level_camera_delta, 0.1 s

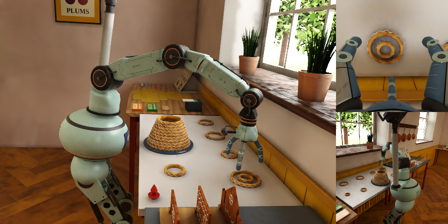R 325 475 1017, -2 100 1, 41 0 91, 138, tips 0 -77 147, 66 38 147, -67 38 147. Base. Camera 1359, 1 28 96, 100 -5 0

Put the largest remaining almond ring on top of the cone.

R517526483499500499500t500500500i500500500m500500500 B500500500
